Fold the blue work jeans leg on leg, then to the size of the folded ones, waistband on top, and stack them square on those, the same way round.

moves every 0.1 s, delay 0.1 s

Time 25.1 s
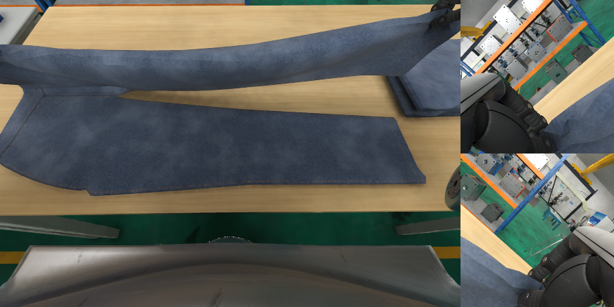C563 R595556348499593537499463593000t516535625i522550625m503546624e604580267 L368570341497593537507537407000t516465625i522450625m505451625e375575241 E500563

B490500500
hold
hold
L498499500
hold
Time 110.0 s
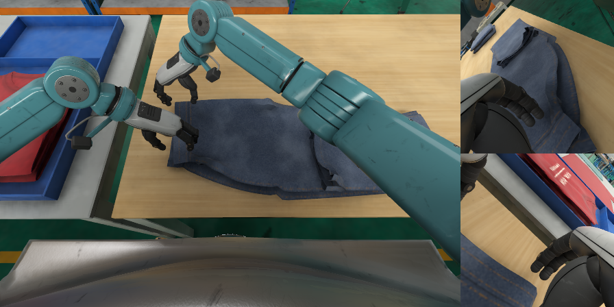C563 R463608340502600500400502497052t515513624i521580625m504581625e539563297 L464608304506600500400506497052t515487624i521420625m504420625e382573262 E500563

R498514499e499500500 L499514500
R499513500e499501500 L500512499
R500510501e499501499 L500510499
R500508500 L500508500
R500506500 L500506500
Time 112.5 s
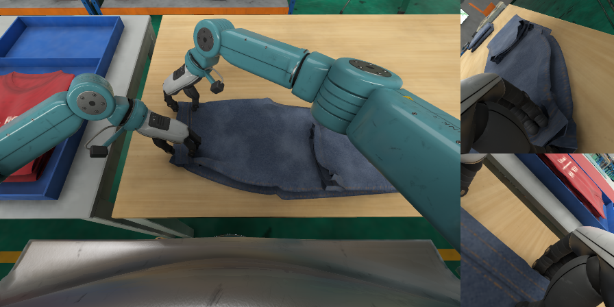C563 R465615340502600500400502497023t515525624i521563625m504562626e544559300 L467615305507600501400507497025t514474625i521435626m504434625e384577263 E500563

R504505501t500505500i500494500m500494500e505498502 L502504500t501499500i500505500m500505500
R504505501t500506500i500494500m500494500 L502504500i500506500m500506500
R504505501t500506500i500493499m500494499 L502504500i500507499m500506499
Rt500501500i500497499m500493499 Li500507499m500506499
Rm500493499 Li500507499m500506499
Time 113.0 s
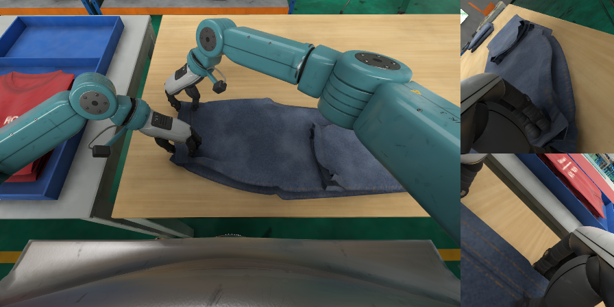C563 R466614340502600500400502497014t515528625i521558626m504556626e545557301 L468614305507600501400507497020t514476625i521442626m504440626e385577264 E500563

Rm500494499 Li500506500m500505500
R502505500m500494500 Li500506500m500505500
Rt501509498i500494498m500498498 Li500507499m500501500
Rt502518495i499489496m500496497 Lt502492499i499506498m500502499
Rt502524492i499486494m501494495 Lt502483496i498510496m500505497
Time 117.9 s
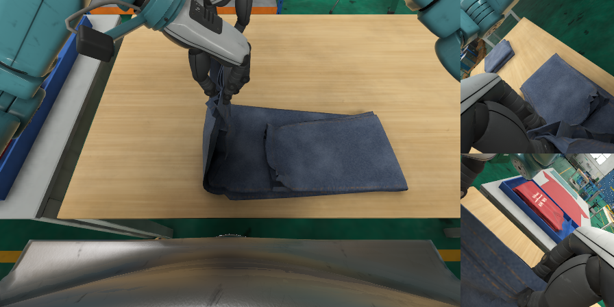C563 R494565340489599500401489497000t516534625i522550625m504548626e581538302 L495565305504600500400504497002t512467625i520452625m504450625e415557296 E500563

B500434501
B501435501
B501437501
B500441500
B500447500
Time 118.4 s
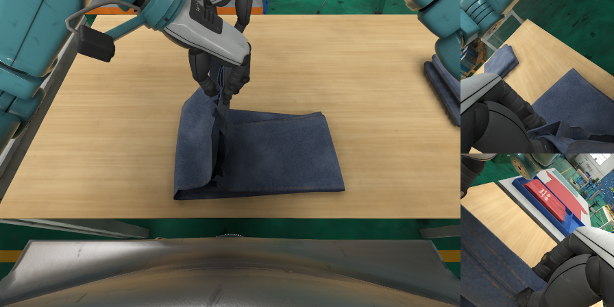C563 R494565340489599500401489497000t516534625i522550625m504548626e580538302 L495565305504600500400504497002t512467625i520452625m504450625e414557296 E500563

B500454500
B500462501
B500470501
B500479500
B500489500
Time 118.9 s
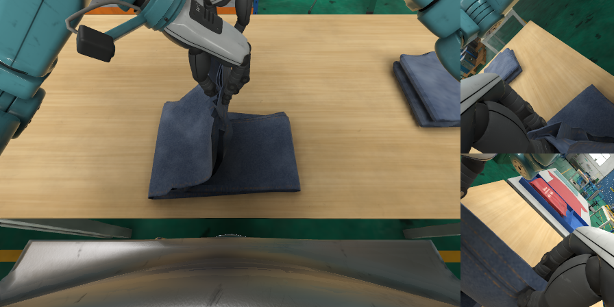C563 R494565340489599500401489497000t516534625i522550625m504548626e578538302 L495565305504600500400504497002t512467625i520452625m504450625e412557296 E500563

hold
hold
hold
hold
hold
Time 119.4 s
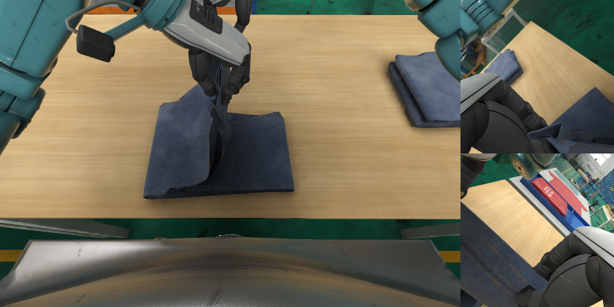C563 R494565340489599500401489497000t516534625i522550625m504548626e577538302 L495565305504600500400504497002t512467625i520452625m504450625e411558296 E500563

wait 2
R500500500
hold
R501501500 L501500500
R504503500 L504502500
R508505500500500499500 L508506500
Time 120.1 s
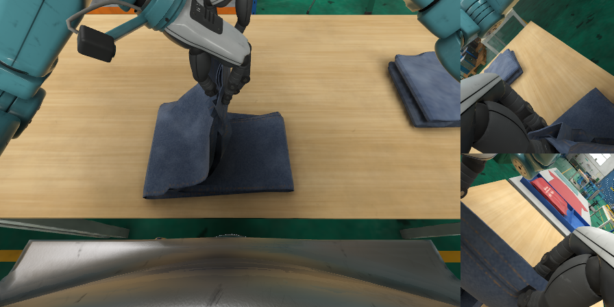C563 R495566340489599500401489497000t516534625i522550625m504548626e578538302 L496565305504600500400504497002t512467625i520452625m504450625e412558296 E500563

R513509500500500498500 L513510499
R516513500500500498500 L516513499500500499500
R518517500500500498500 L519516500
R519519500500500497500 L520519500
R519521500500500497500 L519521499500500499500
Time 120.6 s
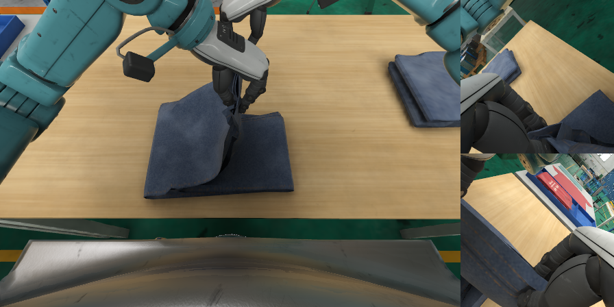C563 R503573340493600500400493497000t516534625i522550625m504548626e584542300 L504573305504600500400504497002t512467625i520452625m504450625e417562296 E500563

R517522500500500497500 L517522499
R515524500500500497500 L515523499500500499500
R514525500500500497500 L514524500
R513526500500500497500e507507496 L513526500500500499500
R512526500500500497500 L513526499
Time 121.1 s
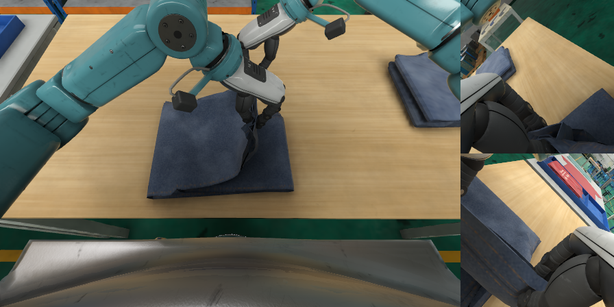C563 R511586340498600500400498498000t516534625i522550625m504548626e589547297 L513586305506600500400506497002t512467625i520452625m504450625e422569294 E500563

R511527500500500497500 L511526499501500499500
R510527500500500497500 L510526500501500499500
R509528500500500496500 L509526500500500498500
R508527500500500496500 L508526500
R506524500 L507524500
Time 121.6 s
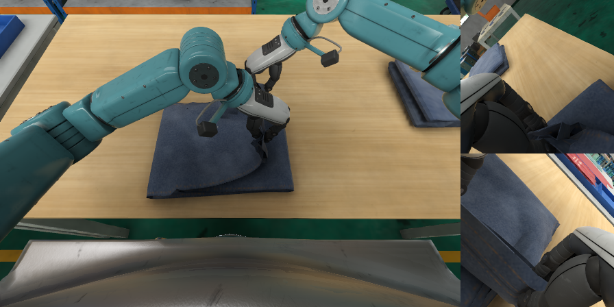C563 R517601340504600500400504497000t516534625i522550625m504548626e590553296 L518600305508600500400508497002t512467625i520452625m504450625e425577291 E500563

R505521500500500498500 L505521500500500499500
R504517500500500498500 L503515499
R502511500 L502511500
R501506500
hold
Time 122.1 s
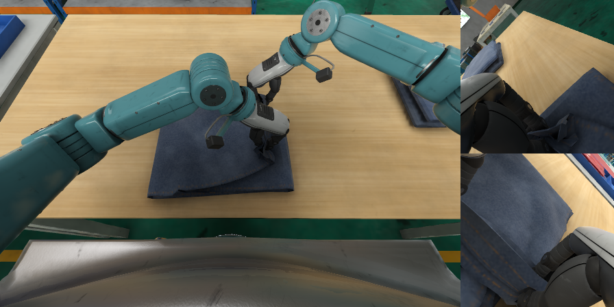C563 R519609340507600500400507497000t516534625i522550625m504547626e590556295 L520607305509600500400509497002t512467625i520452625m504450625e425580288 E500563

hold
hold
R501500500500500499500
R502502500500500498500t501519493i499492496m501497497 L501503500500500498500t504481494i499510496m501503498
R502504501500500497500t500502498i500509501m500514501 L501505500500500496500t503498498i501491501m500488500
R503504501500500497500t499483500i500527501m500529501 L502505500t503515500i501472502m500473502
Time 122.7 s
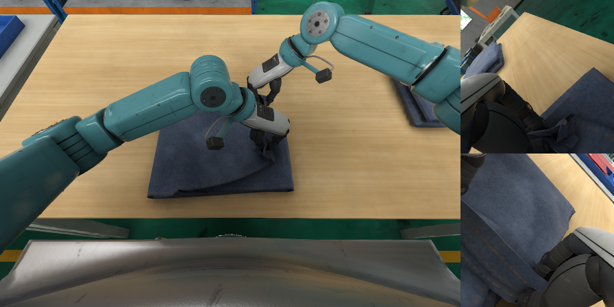C563 R519610340509600500400509497002t516535624i522552625m504551626e590556295 L520608305512599501401512497004t512467624i520451625m504447625e425581288 E500563

R504504500t499477500i500529500m500530500e502497500 L504504499t503521500i501468501m500471501
R506503500t499478500i499522499m501524498 L506503499t502523500i500473497m500480499
R506501500t500489499m501516497 L506502500t502516499i500487498
R506500500t500497500 L506501501t502511499i500496499m500498499
R507501501m500506499 L506500501
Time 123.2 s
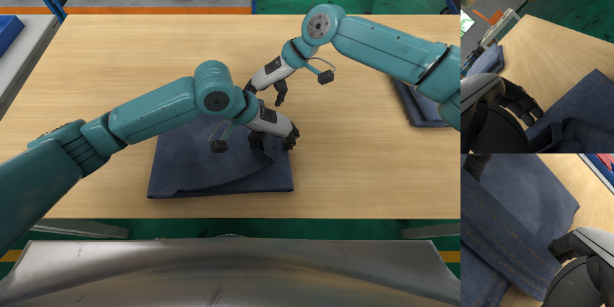C563 R522611340511599500401511497058t515511624i521582625m505586624e592555294 L523609305512599500401512497060t515493624i521418625m504418625e427582288 E500563

R507501501m500502500 L507500500
R508501500m499500500 L508500500t501499500
R509500500m499498501 L509500500t500497500
R509500500m499497501 L510500500t500495500
R510500500m500496501 L511500500t500495500
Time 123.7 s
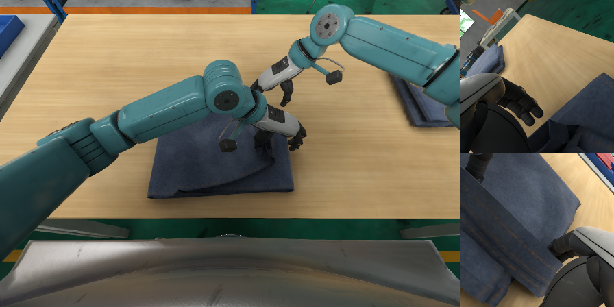C563 R527611340510599500401510497058t515512625i521582625m504587624e594555293 L528609305512599500401512497061t515494624i521418625m504418625e431581288 E500563

R510501500m500496501 L511501500t501494501
R511501501m500496501 L511501500t501494501
R512500501m499496501 L511501500t501494501
R513500501m499496500 L513501500
R513500501500500500500 L514501500t501494500
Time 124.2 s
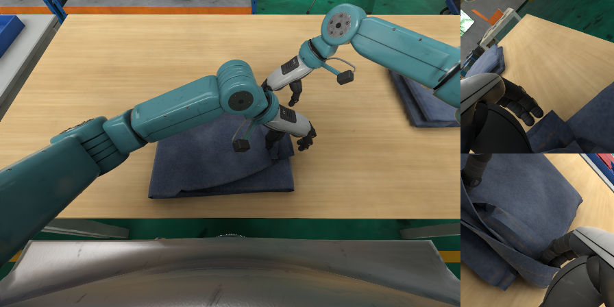C563 R533611341510599500401510497055t515512625i521582625m504582626e598555291 L534609305512599500401512497058t515490624i521418625m504418625e437581289 E500563

R513500501 L514501500
R514500501 L514501500t502494500
R515499501 L515499500t502493500
R515496501 L515498501
R513490500m500498499 L514493501t502492500
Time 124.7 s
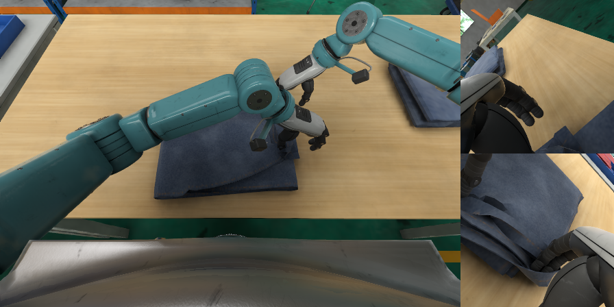C563 R540610341510599500401510497055t515512625i521582625m504582626e601555289 L541608306512599500401512497056t516488625i521418625m504418625e444579290 E500563

R511484500e508489497 L512488501e508487507
R509480501 L509483501e504480512
R508478501 L507480500t500502500e503478513
R505479500m500499500 L505481500t499504500e501478512
R503483500m500501500 L503484500t499505500e499480510
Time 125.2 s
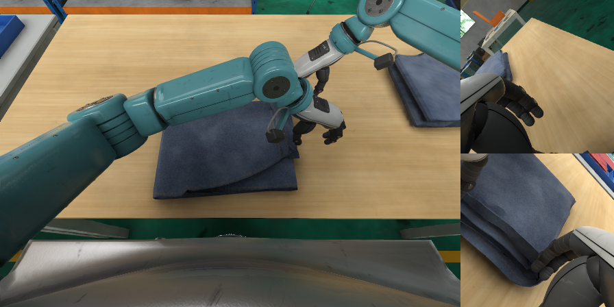C563 R545600341510599500401510497054t515512625i521582625m504580625e605549287 L546599306512599500401512497052t516485624i521418625m504418625e447570295 E500563

R501490500 L501491500e499488506
hold
hold
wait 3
R499500500 L499500500
hold
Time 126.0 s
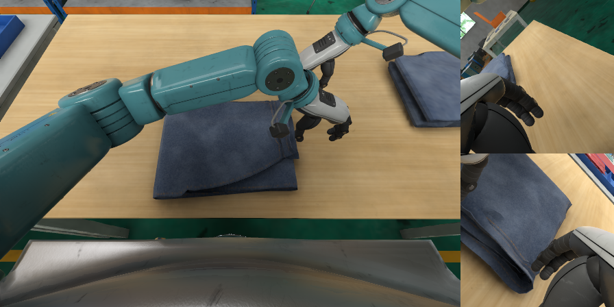C563 R545597341510599500401510497055t515512625i521582625m504581625e605548288 L546597306512599500401512497055t516488624i521418625m504418625e446567297 E500563

hold
hold
R498500498500500501500t500494500i500505501m500506501 L498500500t500506500i500495500m500495500
R496500496500500502500m500507501 L496500500500500501500i500494500m500494500
R494500494500500502500i500504500 L494500499500500503500
R493501493500500503500 L492500498500500503500
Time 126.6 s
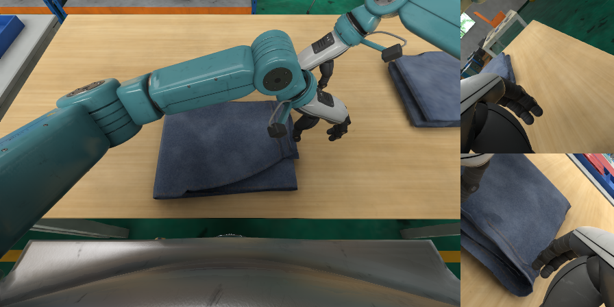C563 R543597340509600500400509497064t515507625i521586626m504587626e605549287 L545597306511599500401511497064t515493625i521413625m504413625e446566297 E500563

R491502492500500504500 L490501497500500504500
R489502491500500505500i500501500 L489502498500500504500t500501500
R489502489500500506500 L489503498500500505500
R489504489500500506500 L488504497500500506500
R489506490500500506500 L488506497500500506500
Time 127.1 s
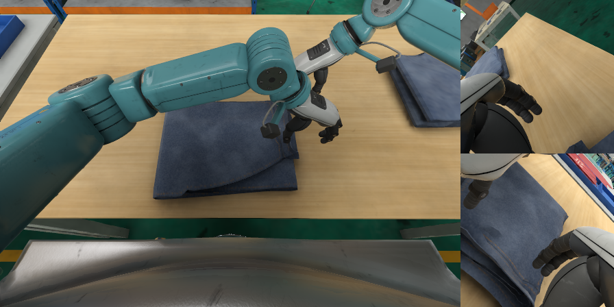C563 R538598335500600500400500497067t515506625i521588626m504588626e608552284 L539598304503600501400503497067t515494624i521412625m504412625e443565298 E500563

R488509490499500506500 L489509498500500505500
R489513491499500506500 L490513498499500505500
R492516492500500505500 L491516498499500505500
R495517495500500504500 L495517499
R498517498 L498517499500500502500
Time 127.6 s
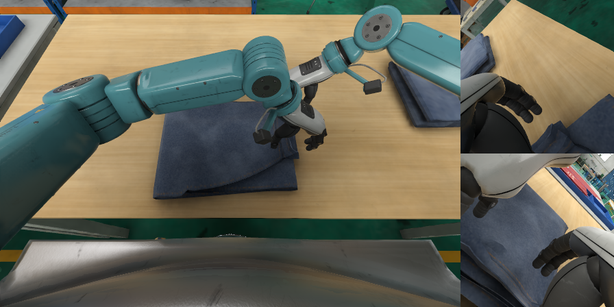C563 R532605330490600500401490497067t515506625i521588626m504588626e608557282 L533605303494600500400494497067t515494624i521412625m504412625e441567297 E500563

R499516500500500501500 L500516500
R500515500 L500515500
R500513500 L500513500
R500512500e499502500 L500512500
R500509500 L500509500
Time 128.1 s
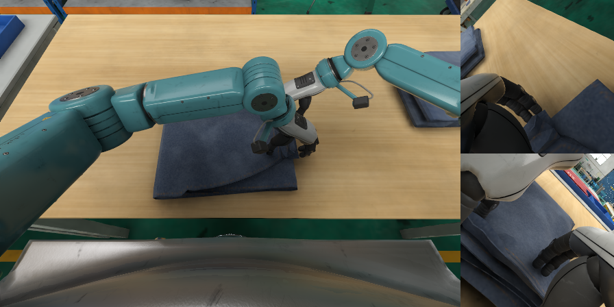C563 R532613330489599499401489497067t515506625i521588626m504588626e608560281 L533612303493600500400493497067t515494624i521412625m504412625e441570296 E500563

R501507500 L500507500
L499507500t500499500
Rm500500499
R500504501 Lt500498500
Ri500499500 L499505501500500499500
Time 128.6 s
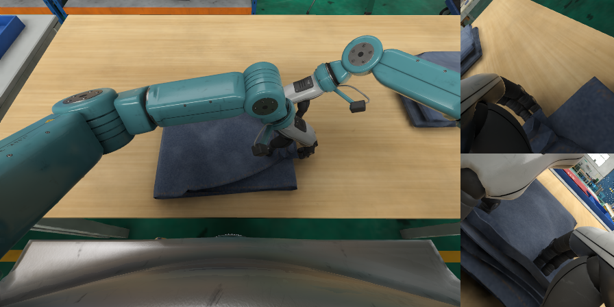C563 R532614330488599499401488497067t515506625i521588625m504588625e607561281 L533614303492600500400492497069t515496624i521412625m504412625e442570296 E500563

Lt501497500
R500504500500500499500t500502500i500497500m500497500 Lt501495500i500503500m500503500
R500503500500500501500t500504500i500495500m500495501 L498504501500500502500t501493500i500506500m500505500
R499502500500500502500i500494500 L497504501500500505500t500492501
R498502500500500502500t500504500i500494500m500495500 L497504500t500493501i500505500m500505500
R498503500t500504500i500494500m500495500 L497503500499500501500t500494500i500505500m500505500
R498503500500500500500t500504500i500495500m500495500 L496503500499500501500t500495500i500505500m500505500
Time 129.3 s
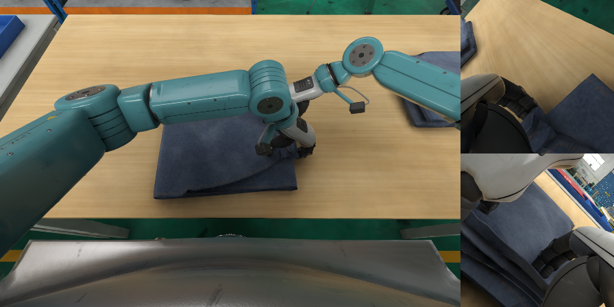C563 R530614330484599500401484497058t515510625i521583625m504582625e607562281 L532614303487599500401487497057t515491624i521419625m504418625e443569296 E500563

R498502500500500501500t500504500i500495500m500495500 L497503501t500495500i500505500m500505500
R498502500t500504500i500495501m500495500 L497503501500500501500t500495500i500505500m500505500
R498503500500500501500t500504500i500495501m500495500 L496503501500500501500i500505500m500505500
R498503500500500501500t500504500i500495500m500495500 L496503500500500501500t500495500i500505500m500505500
R498503500499500502500t500504500i500494500m500494500 L496503500500500501500t500495500i500505500m500505500
